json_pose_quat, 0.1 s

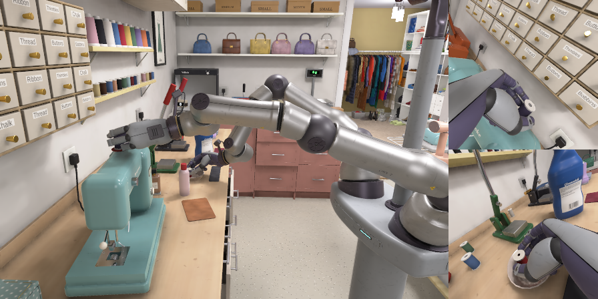R 651 -409 818, 82 12 -56, 15 -99 1, 28, tips 17 30 137, 25 75 138, 5 74 138, -11 28 73. L 855 -32 1078, 71 -63 -32, -66 -75 -1, 32, tips 17 -26 137, 24 -74 138, 5 -74 138, -11 -29 73. Camera 688 825 1302, -14 -94 -30, -99 14 1
{"right": {"position": [0.651, -0.409, 0.818], "rotation": [0.031, -0.879, -0.070, -0.470], "gripper": 0.028, "thumb": [0.017, 0.030, 0.137], "index": [0.025, 0.075, 0.138], "middle": [0.005, 0.074, 0.138], "ring": [-0.011, 0.028, 0.073]}, "left": {"position": [0.855, -0.032, 1.078], "rotation": [0.203, 0.759, -0.291, 0.546], "gripper": 0.032, "thumb": [0.017, -0.026, 0.137], "index": [0.024, -0.074, 0.138], "middle": [0.005, -0.074, 0.138], "ring": [-0.011, -0.029, 0.073]}}

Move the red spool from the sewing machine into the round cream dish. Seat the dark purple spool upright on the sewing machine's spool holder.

{"right": {"position": [0.641, -0.411, 0.831], "rotation": [0.032, -0.879, -0.070, -0.471], "gripper": 0.052, "thumb": [0.017, 0.016, 0.137], "index": [0.026, 0.088, 0.138], "middle": [0.005, 0.088, 0.138], "ring": [-0.011, 0.029, 0.084]}, "left": {"position": [0.846, -0.022, 1.085], "rotation": [0.202, 0.760, -0.289, 0.547], "gripper": 0.056, "thumb": [0.017, -0.013, 0.137], "index": [0.026, -0.088, 0.138], "middle": [0.005, -0.088, 0.138], "ring": [-0.011, -0.030, 0.083]}}
